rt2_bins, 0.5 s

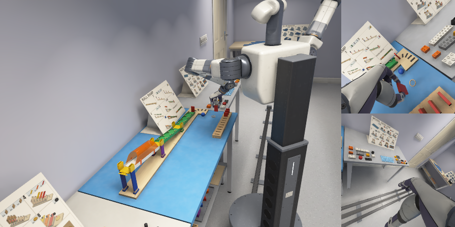R 409 -473 334, 0 0 -100, 100 0 0, 96, tips 15 -12 123, 21 106 124, 4 106 125, -13 107 122, -28 104 102. L 532 57 101, -1 0 -100, -78 -63 0, 13, tips 15 -26 124, 15 -65 126, 7 -44 66, -9 -40 58, -21 -39 53. Base. Camera -959 860 842, 87 -26 -42, -33 -94 -9

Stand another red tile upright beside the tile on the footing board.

0 128 128 128 128 128 128 0 128 128 128 128 128 128 128 128 128 128 128 128 128 128 128 209 166 123 127 128 86 255 128 128 128 128 128 128 128 127 126 128 126 127 127 126 127 128 128 128
